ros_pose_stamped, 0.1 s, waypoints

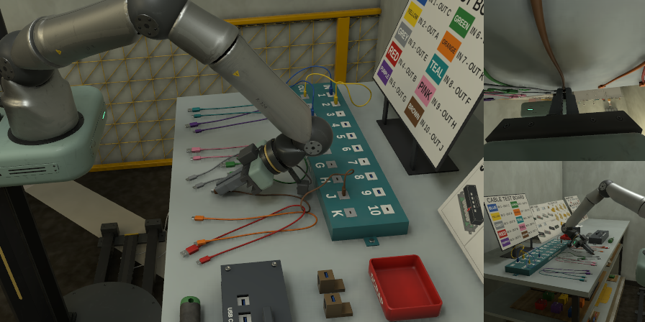R 423 -173 19, -80 18 -57, -22 -98 0, 6. Camera 432 -1041 656, 3 83 -55, 100 -7 -5
pose: {position: {x: 0.4226, y: -0.1730, z: 0.0189}, orientation: {x: -0.882, y: 0.096, z: 0.458, w: 0.051}}
gripper: {position: 0.0059}

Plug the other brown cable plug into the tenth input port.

pose: {position: {x: 0.4226, y: -0.1730, z: 0.0179}, orientation: {x: -0.884, y: 0.095, z: 0.456, w: 0.050}}
gripper: {position: 0.0029}
